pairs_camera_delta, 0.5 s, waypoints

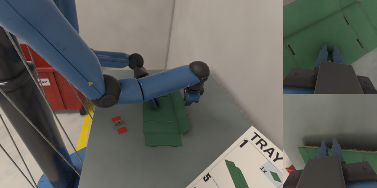R 211 33 763, 8 48 87, 1 88 -48, 16. L 68 50 799, 42 88 22, -63 46 -63, 16. Base. Camera 544, 3 -79 -61

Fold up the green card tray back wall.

R: position x=-59 y=+7 z=+5 rotation rx=+0.5 ry=-1.1 rz=+0.6 grip=+1 | L: position x=+1 y=+7 z=+6 rotation rx=+0.4 ry=-0.2 rz=+0.5 grip=+1 | base forward=+0 left=+0 turn_left=+0.0
